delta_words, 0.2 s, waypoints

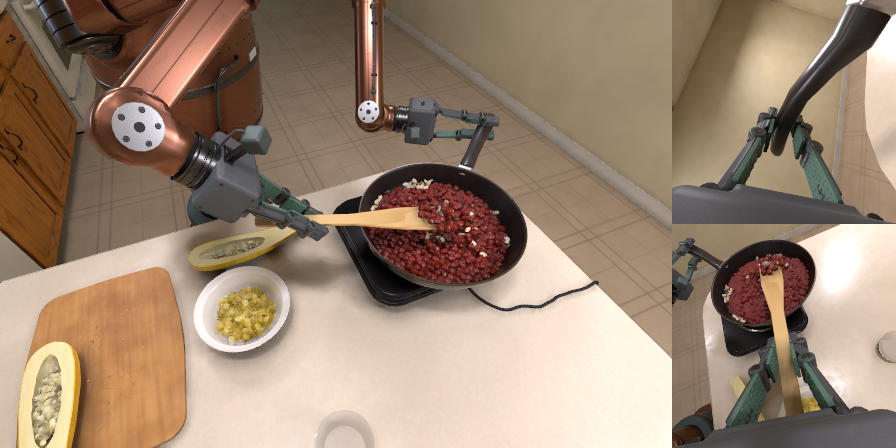R -42 407 360, 66 74 15, 23 0 -97, 18. L 341 477 708, 98 -1 -21, 2 100 2, 25. Camera 1548, -1 75 66, 100 1 0

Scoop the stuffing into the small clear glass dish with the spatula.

R left 52 up 5 near 44 cw 8 tipleft 1 close 18 L down 1 tipleft 1 close 24
